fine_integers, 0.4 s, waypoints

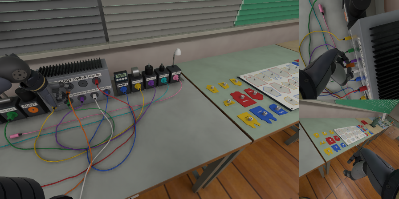R 430 -381 1090, 8 24 -97, 94 -34 -1, 13, tips 15 27 125, 15 67 126, 7 43 74, -10 40 66, -22 39 60. L 436 504 924, 83 -24 -50, 39 -39 83, 2, tips 17 -34 106, 19 -58 108, 7 -45 63, -10 -43 56, -22 -42 51. Base. Head 20 43. Camera 129 29 1297, 69 25 -68, 34 -94 0
43021,-38127,109001,-24362,-17014,-3152,1309,1490,2713,12463,1505,6711,12558,668,4334,7397,-985,4015,6614,-2156,3918,5966,43559,50383,92440,19509,11018,9068,178,1673,-3449,10585,1872,-5758,10790,657,-4495,6314,-993,-4317,5595,-2158,-4176,5124,0,0,0,3490,7420

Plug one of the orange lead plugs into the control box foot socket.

42967,-38222,108980,-24359,-17016,-3155,1299,1505,2766,12393,1436,6728,12509,663,4343,7417,-986,4018,6627,-2139,3919,5970,43677,50475,92476,19524,11010,9092,0,2031,-5413,9307,2289,-3680,9338,658,-4453,6316,-1023,-4262,5610,-2096,-4117,5150,27,0,13,3487,7420
